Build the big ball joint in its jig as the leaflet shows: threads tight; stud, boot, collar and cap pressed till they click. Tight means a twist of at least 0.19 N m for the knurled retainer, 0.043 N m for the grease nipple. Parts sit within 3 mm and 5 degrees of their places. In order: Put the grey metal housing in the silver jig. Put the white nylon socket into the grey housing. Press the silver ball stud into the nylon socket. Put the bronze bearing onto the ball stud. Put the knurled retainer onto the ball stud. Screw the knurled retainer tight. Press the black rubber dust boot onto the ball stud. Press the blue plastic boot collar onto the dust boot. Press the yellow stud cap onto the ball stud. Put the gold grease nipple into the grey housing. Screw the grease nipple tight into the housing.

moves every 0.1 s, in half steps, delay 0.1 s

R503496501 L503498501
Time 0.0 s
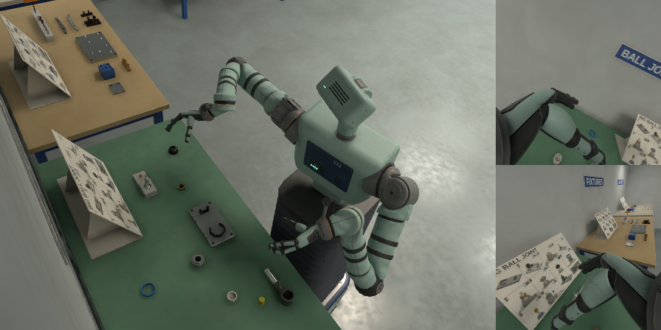C548 R457772529453562437427513567081t513490603i518589604m503590605e508758611 L540766426416534542542494590080t513510603i518411604m503411605e619816416

hold
Li501500500
L504496500m501500500
Li502500500m502500500
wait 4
L503500501i500501500
L496508502495500496500t500494501i500509501m500506500
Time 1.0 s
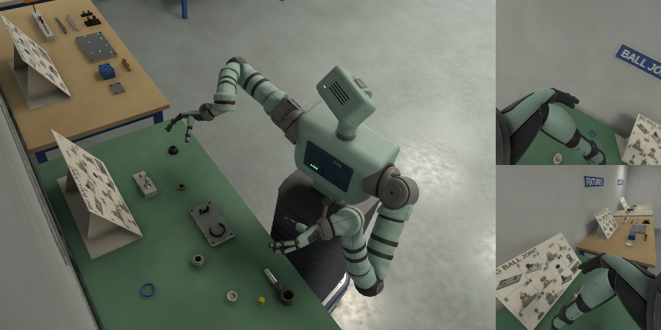C548 R457772529453562437427513567081t513490603i518589604m503590605e508758611 L540766426416534542542494590080t513510603i520411604m505411605e619816416

L490520503492500489500t500489501i500514501m500512500
L480544506484500483500t500488501i500514501m500512500
L474568507479500482500t500488500i500512500m500512500
L476580506476502481500t500489500i500511500m500512500
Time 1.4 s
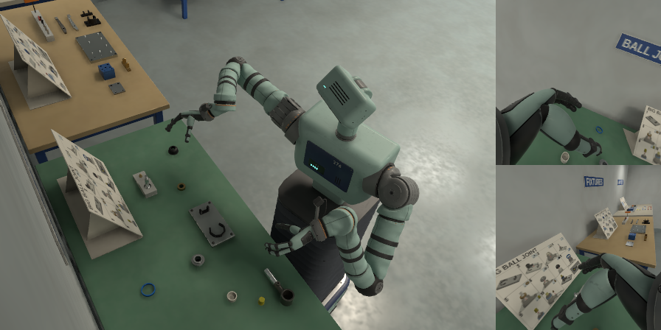C548 R457772529453562437427513567081t513490603i518589604m503590605e508758611 L536774427419545538542498591062t513499605i520426606m505422605e619816416

R504496500 L483586502475504482500t500488500i500510500m500512500
L496588497473506483500t500489500i500505500m500511500
L507588492473508483500t500496500i500504500m500505500
L517586489474512484500t500497500m500504500
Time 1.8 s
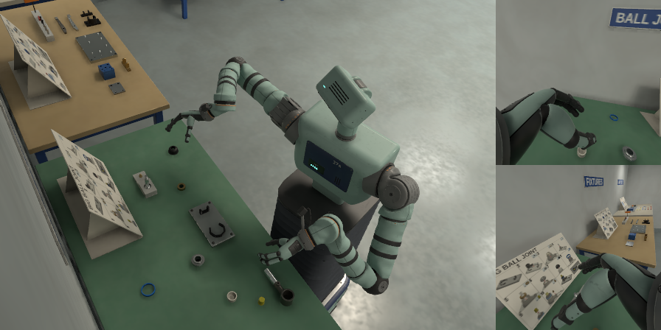C548 R457772529453562437427513567081t513490603i518589604m503590605e508758611 L533794427428563530546510588037t513486605i520436606m505436605e626821420

L527584488476516485500i500503500
L538578487476518485500t501488498i500507499m500507499e582488484
L547576486478520484500t500498500i500501500m500501500
L556574486483522484500i500499500m500499500
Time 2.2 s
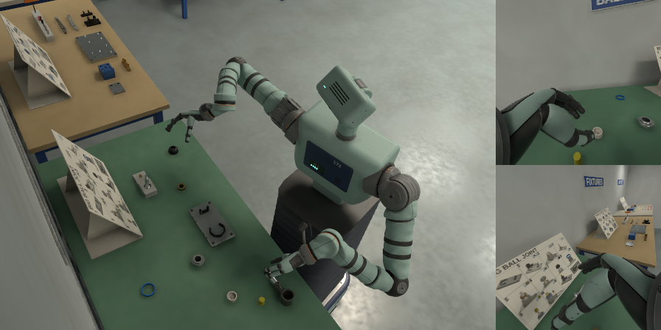C548 R457772529453562437427513567081t513490603i518589604m503590605e508758611 L540814424440576525558520579027t513480604i520441605m505441605e642821419

L561570486485524485500
L559566492485524485500i500498500
L553560497485520485500
L534548500489516488500
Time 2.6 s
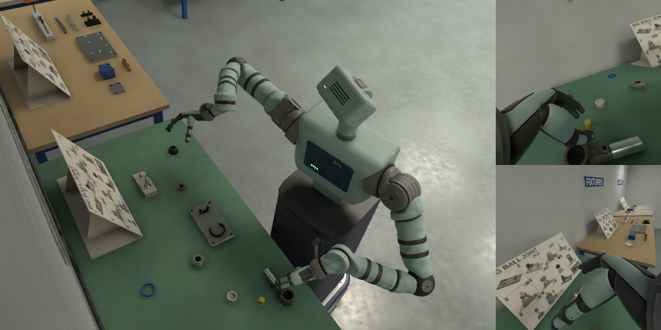C548 R457772529453562437427513567081t513490603i518589604m503590605e508758611 L553830422454585524573521565031t513483605i520439605m505439605e661815417

L517536502492510493500
L506518503
L504504503499502498500
hold
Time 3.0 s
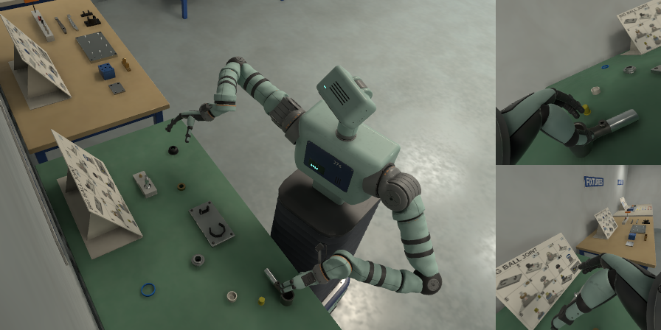C548 R457772529453562437427513567081t513490603i518589604m503590605e508758611 L556837422460589522578521559032t513483605i520438605m505438605e666813417

hold
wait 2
L503494501
L503492501
hold
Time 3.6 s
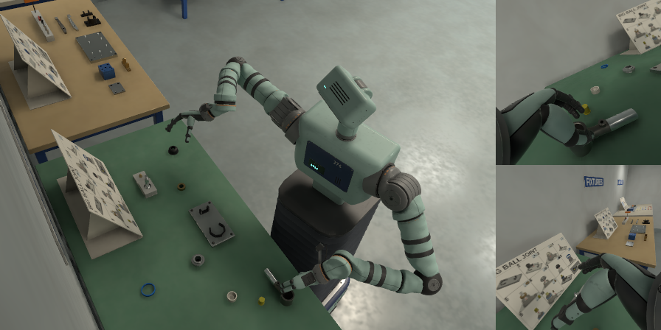C548 R457772529453562437427513567081t513490603i518589604m503590605e508758611 L556837422460589523578520559032t513483605i520438605m505438605e666813417

hold
hold
L494516505
L488534511
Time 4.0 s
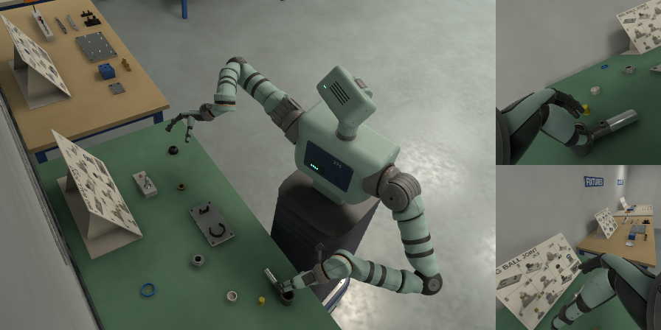C548 R457772529453562437427513567081t513490603i518589604m503590605e508758611 L556837422460589523578520559032t513483605i520438605m505438605e666813417

L486540512
L487538509
L490532507
L494522505
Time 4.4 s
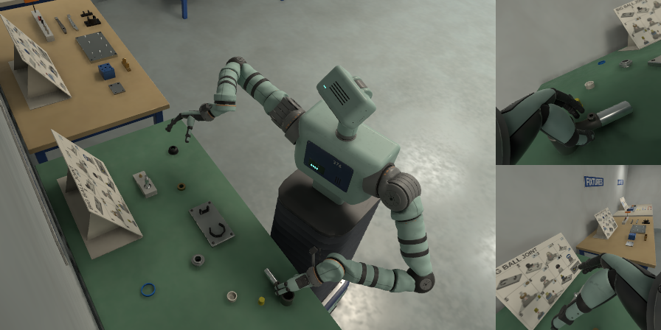C548 R457772529453562437427513567081t513490603i518589604m503590605e508758611 L553846424460589523578520559032t513483605i520438605m505438605e663818421

L497510504
hold
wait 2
L503496501
L503494501t500496500i500503500m500503500
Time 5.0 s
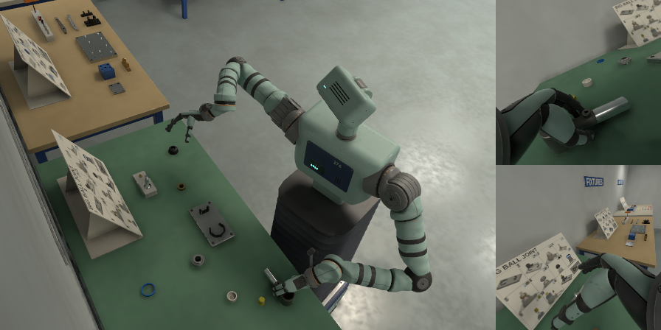C548 R457772529453562437427513567081t513490603i518589604m503590605e508758611 L552849425460589523578520559032t513483605i520438605m505438605e662820422

L503494501t500494500i500505500m500505500
Li500505500m500505500
Lt500495500i500505500m500505500
Lt500495500i500505500m500505500
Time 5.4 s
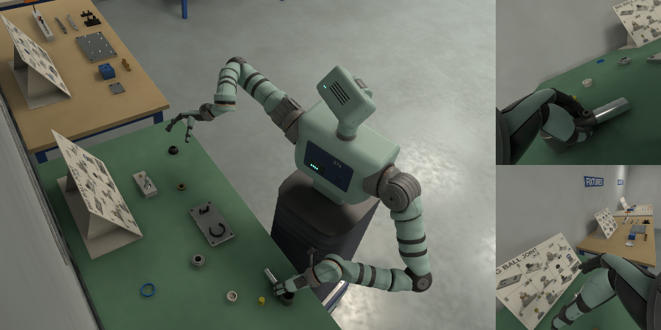C548 R457772529453562437427513567081t513490603i518589604m503590605e508758611 L552849425460589523578520559022t513478605i520443605m505443605e662820422

Li500505500m500505500
Lt500495500i500506500m500500499
Lt500494498i500503499m500503498
Lt502482493i499509497m500509496
Lt503471487i497514494m499515494
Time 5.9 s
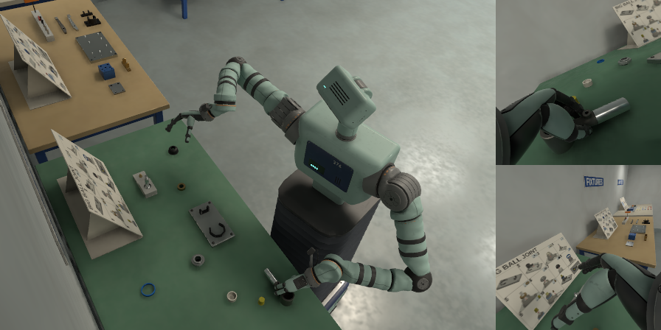C548 R457772529453562437427513567081t513490603i518589604m503590605e508758611 L552849425460589523578520559016t513474605i520447606m505445605e662819422

Lt504469484i497516493m499517492
Lt504469485i497517493
Lm499516493
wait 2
L504478500
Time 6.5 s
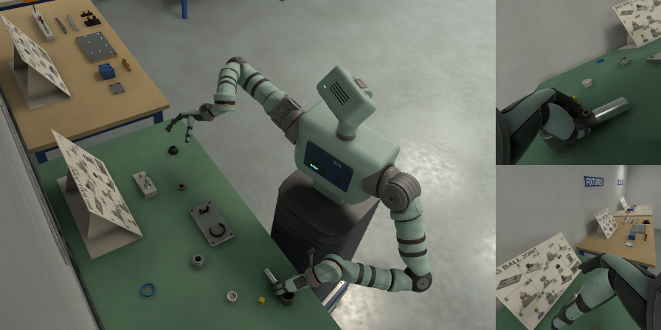C548 R457772529453562437427513567081t513490603i518589604m503590605e508758611 L552849425460589523578520559013t512473604i520448605m505447605e662820422

L503460496498498501500
L495446482496494505500
L492434468494488505500e488490481
L492432459491490505500e486482473
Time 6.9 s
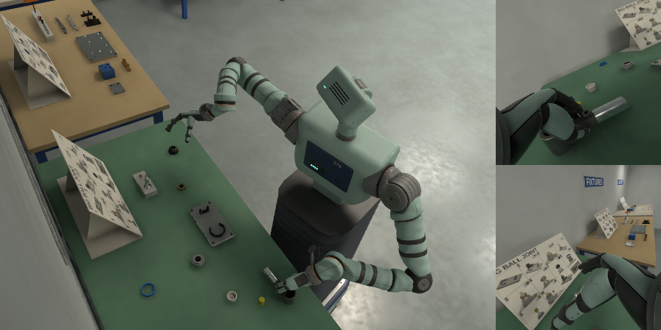C548 R457772528453562437427513567081t513490603i518589604m503590605e508758611 L551842423459589521577522560013t512473604i519448605m504447605e661819421

L495440455491492505500e489478470
L500456462495494503500e494480476
L504470473496498500500
L504482486
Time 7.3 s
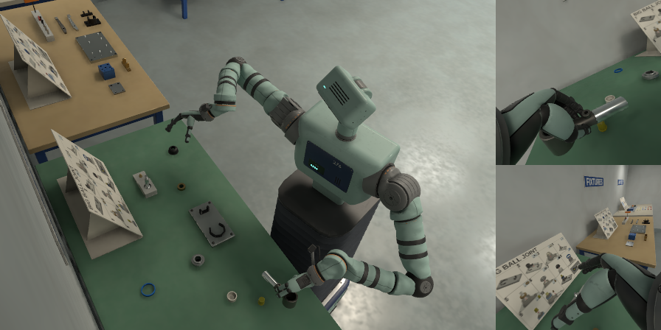C548 R457772528453562437427513567081t513490603i518589604m503590605e508758611 L550831414455588513572527564013t512473604i519448605m504447605e659814415

hold
hold
hold
hold
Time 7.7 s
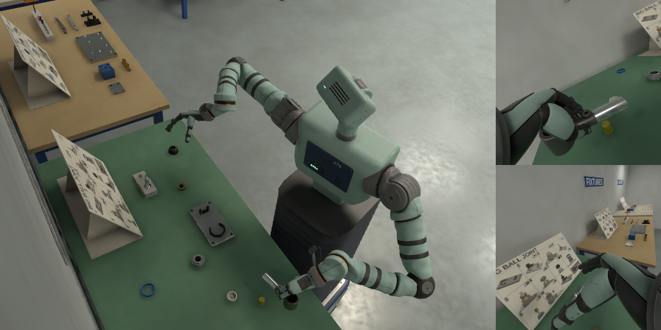C548 R457772529453562437427513567081t513490603i518589604m503590605e508758611 L550829412456589512572528564013t512473604i519448605m504447605e659813414

hold
hold
L503496501
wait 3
B499497498
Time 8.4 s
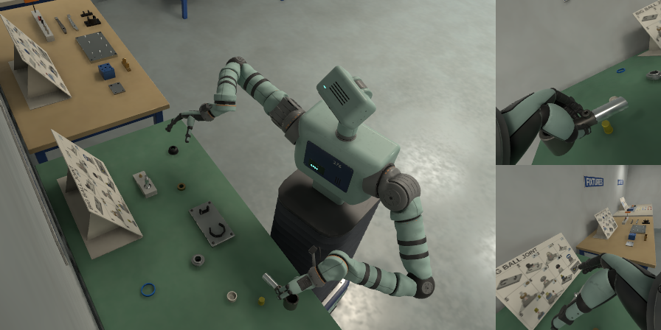C548 R457772529453562437427513567081t513490603i518589604m503590605e508758611 L550829412456589512572528564013t512473604i519448605m504447605e659813414

B497490490
B494480480
B491469470
B488460460
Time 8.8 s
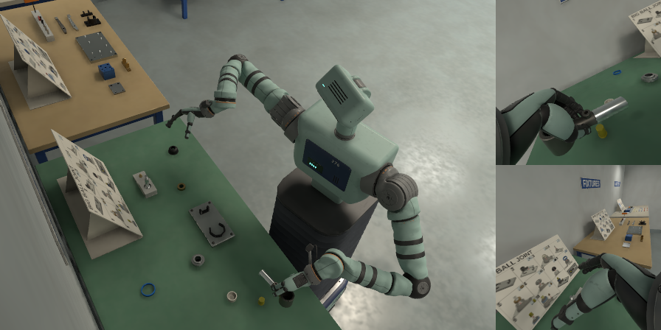C548 R456771535451562439429512569081t513490603i518589604m503590605e509758618 L545830416456588514574527562013t512473604i519448605m504447605e653813416

B485452452
B483446447
B481442443
B480440440
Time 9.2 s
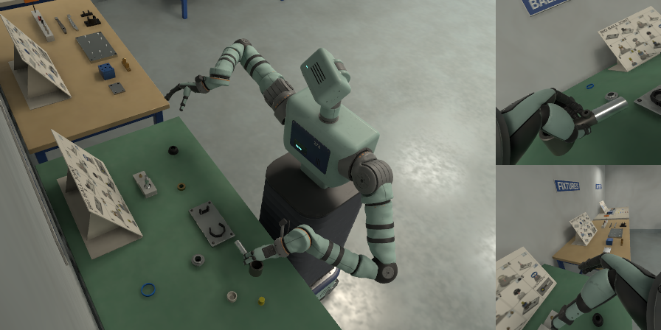C548 R450772577443562446439513579081t513490603i518589604m503590605e514758650 L521829446458589520582527550013t512473604i519448605m504447605e629813429

B480439439
B481440441
B482443444
B483449449
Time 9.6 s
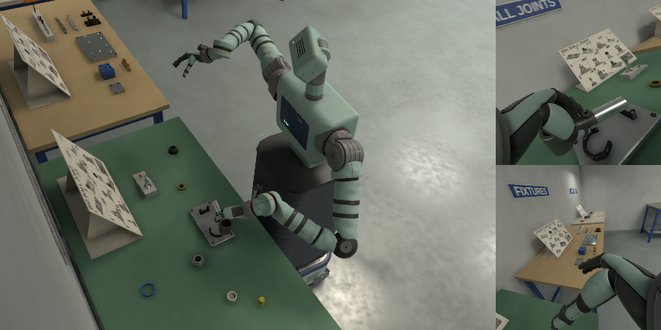C548 R451772629434562457455513588081t513490603i518589604m503590605e528758689 L497829487463589527590528534013t512473604i519448605m504447605e600813451

B486456456
B489464465
B492474475
B496485485
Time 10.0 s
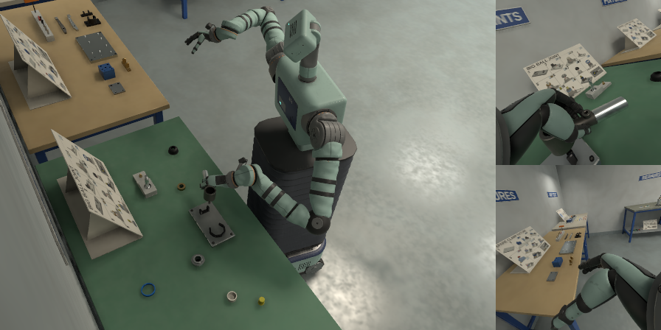C548 R458772668429562467467513594081t513490603i518589604m503590605e542758716 L484829521467589531594528522013t513473604i519448605m504447605e582813470

hold
hold
hold
hold
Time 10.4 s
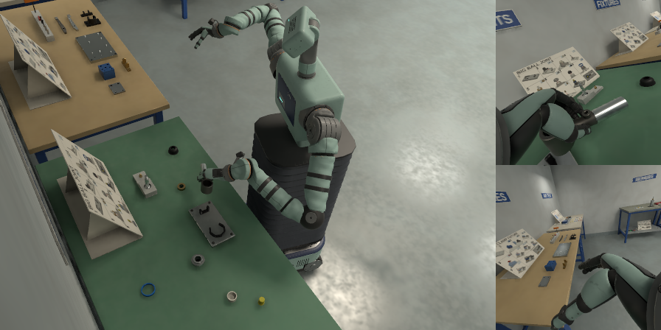C548 R460772674428562469470513595081t513490603i518589604m503590605e545757721 L482829527468589533594527519013t513473604i519448605m504447605e578813474

hold
hold
hold
Lt503469484
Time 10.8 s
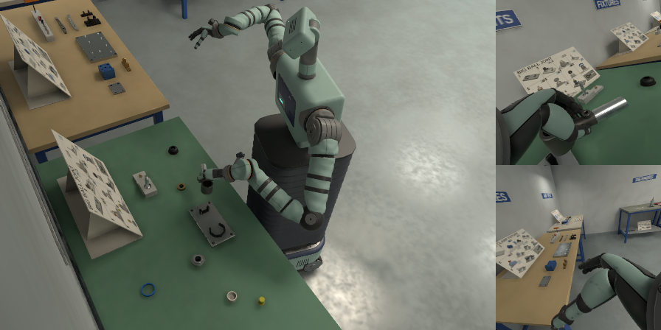C548 R460772675428562469470513595081t513490603i518589604m503590605e546758721 L482829527467589532594528519013t513473604i519448605m504447605e578813474

hold
hold
L505494484500494500500
L509496466502486499500
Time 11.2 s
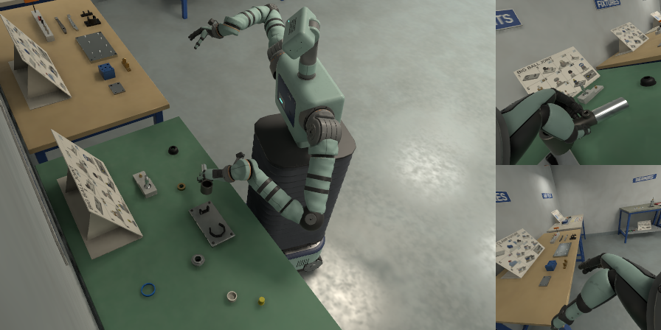C548 R460772674428562469470513595081t513490603i518589604m503590605e545758720 L482829527467589533594527519013t512473604i519448605m504447605e578813474

L515498442504478498500
L519502420504474498500
L520504408504470500500
L521506407506468499500
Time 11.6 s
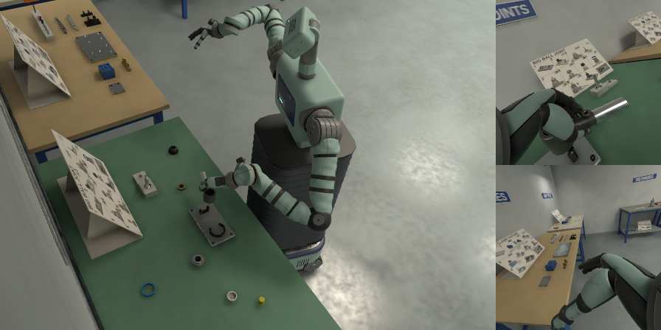C548 R460772674428562469470513595081t513490603i518589604m503590605e545758720 L485830514464588530591526534013t512473604i519448605m504447605e585812473

L523510411507470496500
L523510420508474498500
L518514443506480499500
L512516467504486498500e515500503
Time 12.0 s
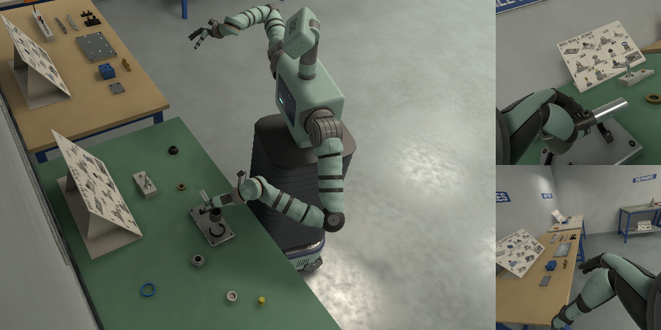C548 R460772674428562469470513595081t513490603i518589604m503590605e545758720 L489833495459587527581522554013t512473604i519448605m504447605e596810472

L506508486502492499500e505500502
hold
hold
L503494501
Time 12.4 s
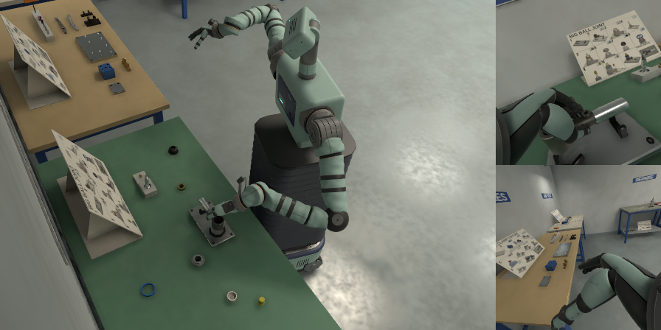C548 R460772674428562469470513595081t513490603i518589604m503590605e545758720 L490836490458587526578520560013t512473604i519448605m504447605e598810472

hold
L503498501504502498500
L501502502505502497500
L500504500504502498500
L502506499502502499500
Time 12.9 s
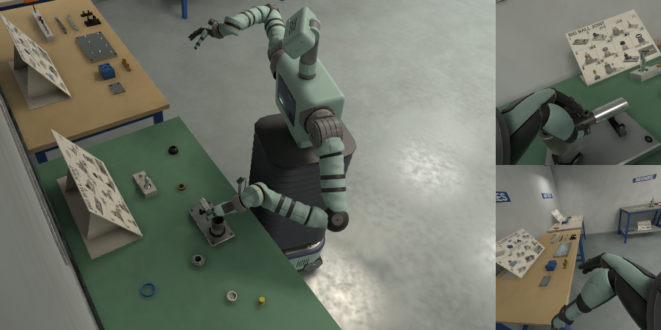C548 R460772674428562469470513595081t513490603i518589604m503590605e545758720 L490837491459587528578518560013t512473604i519448605m504447605e598809472

L504506500
L503504501
L503504501
L503504501
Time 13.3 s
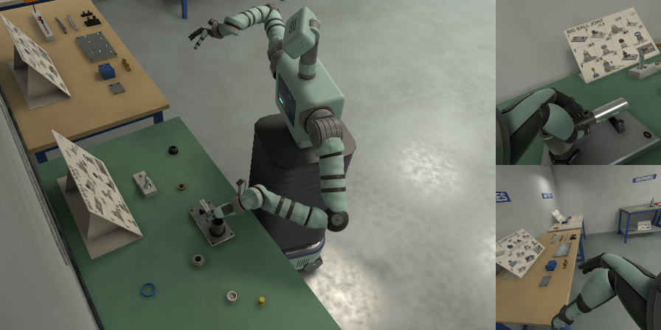C548 R460772674428562469470513595081t513490603i518589604m503590605e545758720 L490839491460587529579517559013t512473604i519448605m504447605e598810472

L502506499
L502506499
L503504501
L503504501
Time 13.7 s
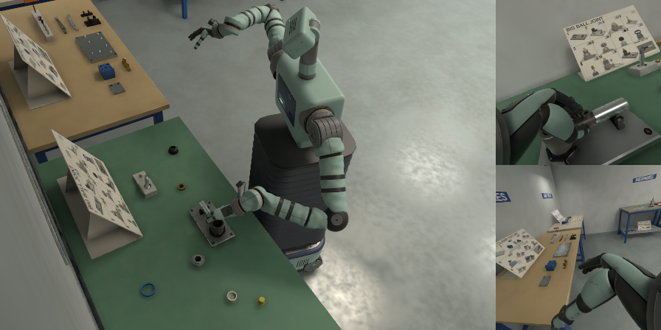C548 R460772674428562469470513595081t513490603i518589604m503590605e545758720 L490842491460587529579517559013t511473604i519448605m504447605e599811473

L503506501
L503506501
L503504501t505469485m500516492
L503504501
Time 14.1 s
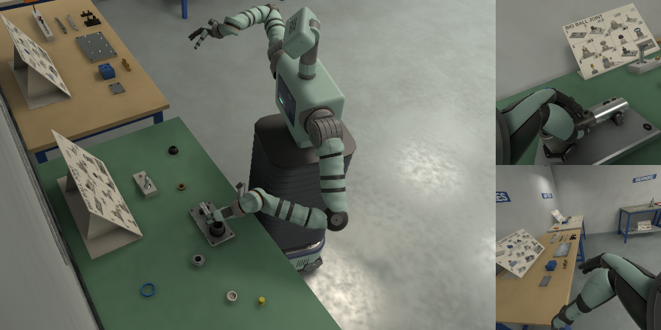C548 R460772674428562469470513595081t513490603i518589604m503590605e545758720 L490844491460587529579517559013t511473604i519448605m504447605e599812474

hold
hold
hold
L502494499
hold
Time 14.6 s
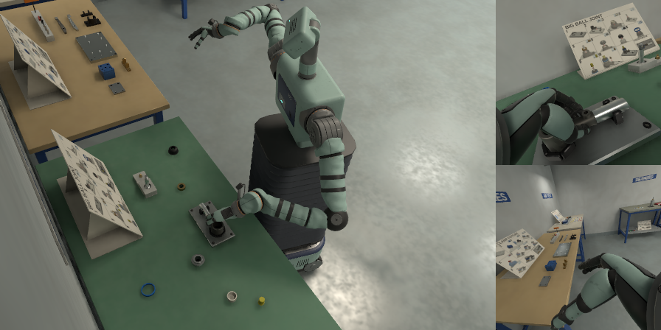C548 R460772674428562469470513595081t513490603i518589604m503590605e545758720 L490845491460587529579517559013t512473604i519448605m504447605e599812474

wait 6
Lt505471486
L503496501t502485495i499508497m501508497
Lt500501500i500499500m500500501
Lm500499500
Lt500501500i500498500m499498500
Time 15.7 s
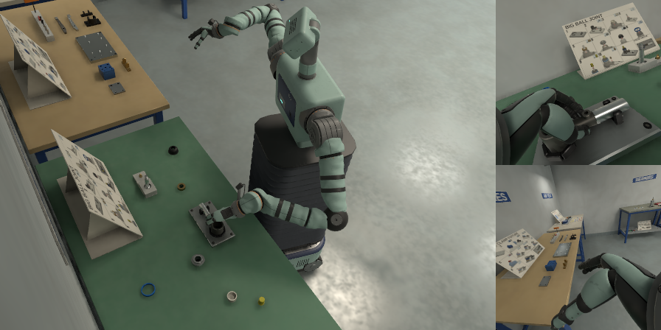C548 R460772674428562469470513595081t513490603i518589604m503590605e545758720 L490845491460587529579517559016t512475604i519447605m504446606e599812474

Lt500501500i500498500m499498499
Lt500503500i500497500m500497500
Lt501508500i500493500m501493499
L502498499t501506500i500495500m501495500
Lm501497500
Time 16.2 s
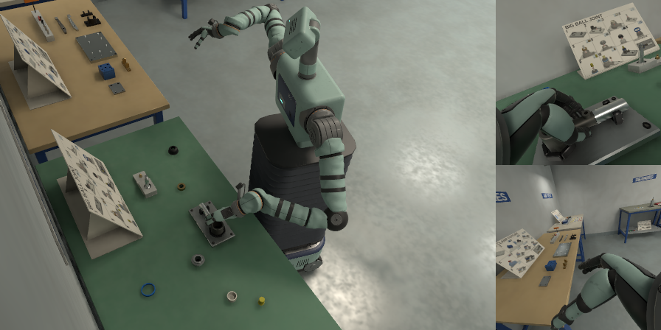C548 R460772674428562469470513595081t513490603i518589604m503590605e545758720 L490845491460587529579517559023t512478604i519443605m504442606e599812474

Lm501500500
hold
hold
L504494498m501500500
L509480495t500506500i500494500m500494500
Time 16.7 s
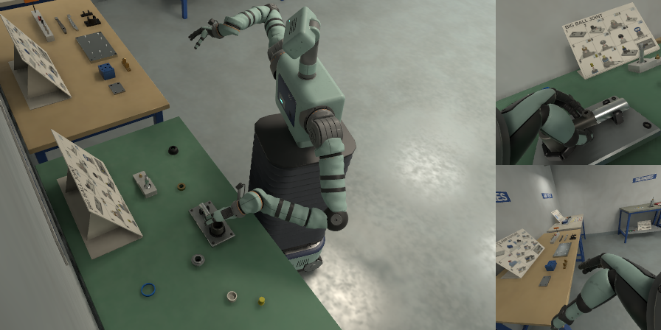C548 R460772674428562469470513595081t513490603i518589604m503590605e545758720 L490845491460587529579517559030t512482604i519440605m505439605e599812474

L516464487500498500500t500508500i500492500m500492500
L525444471502492499500
L531434452502482499500
L533448430501474497500
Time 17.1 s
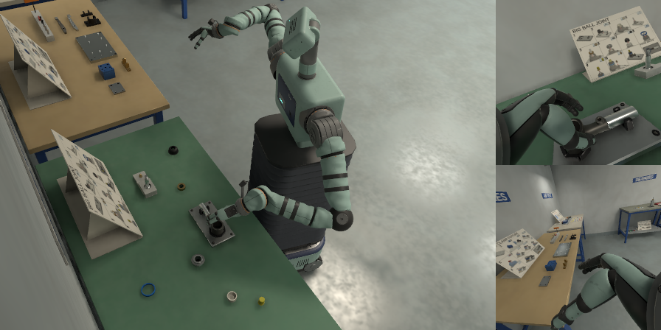C548 R460772674428562469470513595081t513490603i518589604m503590605e545758720 L494835486459587528576516563044t512489604i520432605m505432605e602808471

L531468413501468497500
L532482406501466497500
L534492405500464496500e522480495
L533496404500464491500
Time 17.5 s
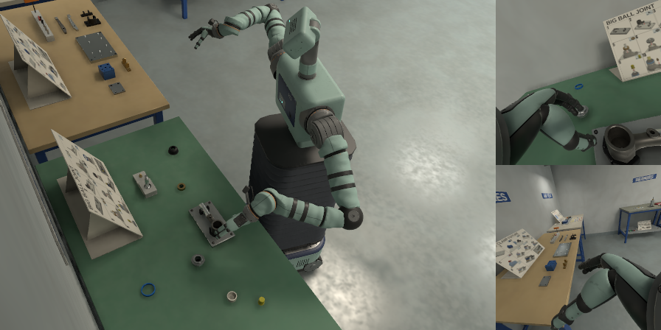C548 R460772674428562469470513595081t513490603i518589604m503590605e545758720 L501829467455588518560514579046t512490604i520432605m505431605e608802469

L530498403500466491500
L530500403500466491500
L529502401501464488500
L527506400501466488500
